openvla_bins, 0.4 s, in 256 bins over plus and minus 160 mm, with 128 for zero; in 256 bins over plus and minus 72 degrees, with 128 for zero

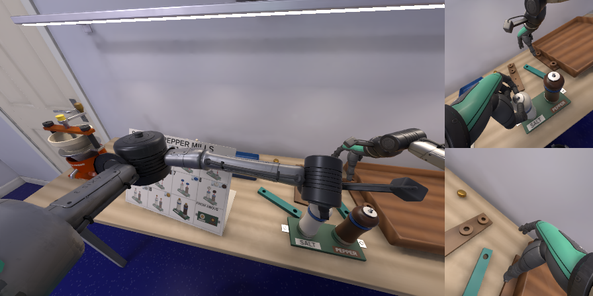R 471 73 586, 3 80 60, 14 -59 79, 96, tips 15 -12 123, 23 106 124, 7 106 126, -10 40 66, -21 39 60. L 260 151 386, 30 83 48, -38 56 -74, 10, tips 18 -29 106, 18 -64 108, 6 -45 63, -10 -43 56, -22 -42 51. Base. Camera 509, -2 -80 -60

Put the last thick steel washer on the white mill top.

128 128 128 128 128 128 255 128 128 128 128 128 128 128 128 128 128 128 128 128 128 128 128 125 126 128 128 128 0 128 128 128 128 128 128 128 128 128 128 128 128 128 128 128 128 128 128
